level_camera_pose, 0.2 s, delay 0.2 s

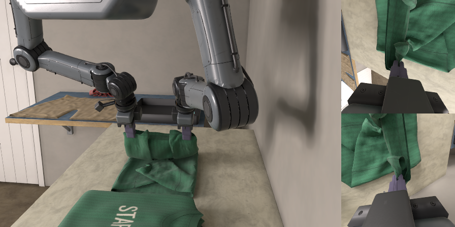R 58 394 1108, 5 90 43, 14 -44 89, 4. L -136 394 1129, 6 90 44, -14 44 -88, 4. Base. Camera 546, 0 27 96, 100 0 0
R514598527505590543514456589004 L466599532506590544486544412004 B500500500

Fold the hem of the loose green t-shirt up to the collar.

R513607518506588548513452587002 L465607523506588548486548413000
